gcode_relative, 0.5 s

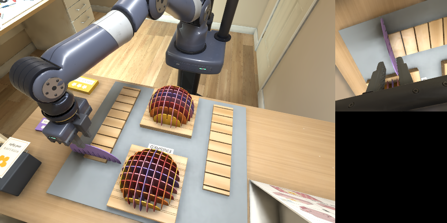R 702 -196 988, 0 0 -100, -100 0 0, 24. Base. Camera 879 85 1441, -59 -14 -80, -25 97 2

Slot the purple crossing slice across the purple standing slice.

G91 G1 X0.2 Y0.3 Z-24.1 A0.0 B0.0 C0.0 S16.4
